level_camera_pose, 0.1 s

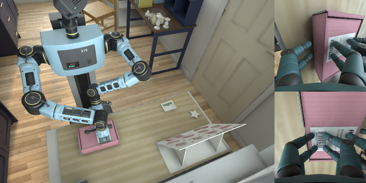R -123 958 433, -1 100 3, -34 -3 94, 20, tips 19 -21 130, 19 14 129, -19 14 128, -19 -14 129. L -157 975 535, 17 88 -45, 30 -48 -83, 50, tips 19 37 131, 19 -29 131, -19 -29 131, -19 36 131. Base. Camera 1051, 6 77 63, 100 -8 0
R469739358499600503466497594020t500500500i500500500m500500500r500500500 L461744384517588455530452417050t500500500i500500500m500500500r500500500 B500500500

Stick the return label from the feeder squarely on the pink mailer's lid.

R470733357499600504466496594029t500499501i500508502m500509502r500492502 L462737386516588456529453417044t500495499i500499500m500499500r500493500
